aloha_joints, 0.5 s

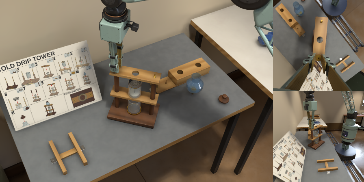R joints -3 39 79 0 62 167, 909 45 295, 0 0 -100, -27 96 0, 26. Torso joints 27. Base. Camera 300 893 1275, 35 -58 -74, -84 -54 3
[-0.050, 0.679, 1.377, 0.001, 1.087, 2.921, 0.15, 0.027, 0.000, 0.000, 0.000]

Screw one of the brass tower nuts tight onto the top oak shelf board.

[-0.050, 0.679, 1.376, 0.001, 1.087, 2.433, 0.24, 0.027, 0.000, 0.000, 0.000]
